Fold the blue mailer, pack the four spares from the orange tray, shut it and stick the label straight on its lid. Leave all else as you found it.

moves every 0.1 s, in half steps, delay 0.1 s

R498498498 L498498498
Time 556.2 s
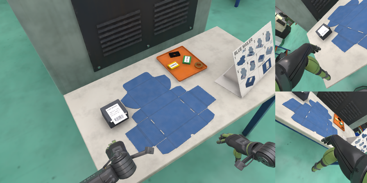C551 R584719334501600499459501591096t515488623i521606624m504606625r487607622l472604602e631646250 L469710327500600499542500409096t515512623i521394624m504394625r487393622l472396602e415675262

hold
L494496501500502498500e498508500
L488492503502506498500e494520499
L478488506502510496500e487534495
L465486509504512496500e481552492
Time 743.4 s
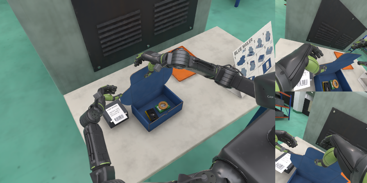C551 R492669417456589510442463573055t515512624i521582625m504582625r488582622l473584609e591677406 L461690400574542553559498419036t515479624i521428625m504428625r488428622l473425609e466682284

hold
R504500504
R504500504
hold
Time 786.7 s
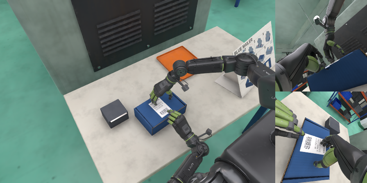C551 R518726412509600504405510470070t515504624i520591625m505588625r488590621l473590609e610667416 L526722387439530574519595476010t515470624i515436625m506457574r490460566l478461560e511723286

hold
Rm498515502 L496500500
R504526500i502499500 L471496489500504498500
R504522500 L435490472500510498500
R502518500i501498499m498515501 L411492468500510500500e419464450
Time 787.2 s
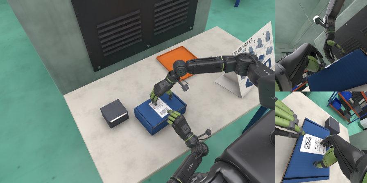C551 R519725412509600504405510470071t515504624i521590626m504589625r488590621l473590609e610667417 L524722386440531574519595476010t515470624i515436625m506457574r490460566l478461560e509722284

R502514500i500499500 L405502475500506500500e426462459
R502512500i499500500m498514501 L428516487
L461528494
L486526497
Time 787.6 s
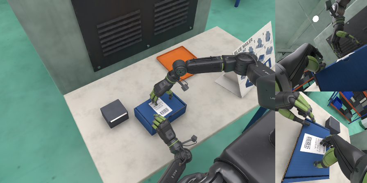C551 R519725412511599505405511470071t515504624i522589626m504591626r488590621l473590609e610666417 L506723381444531577518595475009t515469624i515436625m506457574r490460566l478461560e495716275

Lt498506501
Rm499510501 Lt497512502
Rm499508500 Lt497515503
Lt496517503
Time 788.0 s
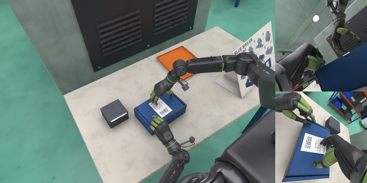C551 R519725412511599505405512470072t515504624i521589626m503593626r488590621l473590609e610666417 L505724380444531577519595476000t517460622i515436625m506457574r490460566l478461560e494715275

R505514489m500507500 Lt496519503
R516514476e510496503 Lt495520503
R523514468499502494500m501505501e516494504 Lt495521503
R527512465m502502501 Lt495522502
R529512463m502497502 Lt494523502
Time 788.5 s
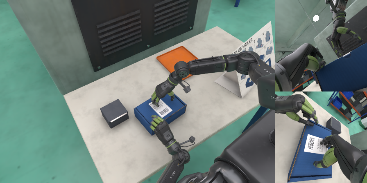C551 R521725409511599505405512471074t515504624i521589626m501597625r488590621l473590609e613665417 L505724380445531577519595476002t517463623i515436625m506457574r490460566l478461560e494715275

R529512463497500494500m503495502 Lt494524502
R527512465497502494500m503493501 Lt494524502
R527512465m504491501 Lt494525501
R515512464m503491501 Lt494525501
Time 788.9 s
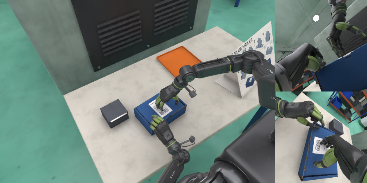C551 R527725402510599504404511473074t515504624i521589626m502597626r488590621l473590609e618665418 L505723381445531577519595476005t516466624i515436625m506457574r490460566l478461560e494715275

R497510466499500494500m503492501 Lt494526501
R478510478m502495500 Lt494526501
R466508497 Lt495526501
R462506520 Lt495526501
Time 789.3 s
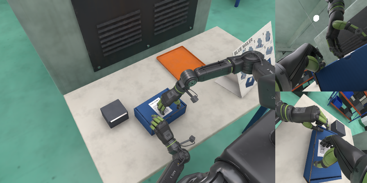C551 R526726396511599504404512473067t515504624i521588626m505584625r488590621l473590609e616666418 L505723381445531577519595476007t515468624i515436625m506457574r490460566l478461560e494715275

R463506536i500504499m500505500 Lt496526501
R466506545m499506500e469494495
R466508547m499506501
R477508548i499502500m499506501 Lt497525501
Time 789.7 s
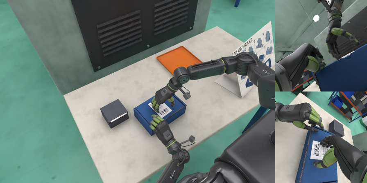C551 R519726401512599503405513472068t515504624i522589625m506585625r488590621l473590609e609665417 L505723381444531577519595476007t514468624i515436625m506457574r490460566l478461560e494715275

R490508547m498507501
R512508545i499501501
R532510541m498506502
R543510532502502496500i500499500m497503501
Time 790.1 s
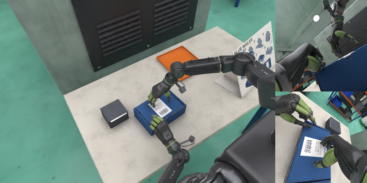C551 R516725409512599503405512472071t515504624i521591625m506589624r488590621l473590609e608665416 L505723381444531577519595476007t515468624i515436625m506457574r490460566l478461560e494715275

R548512523i500498500m497499502 Lt497525501
R546512502m498495501
R542512476m499492501
R538512460m501490501
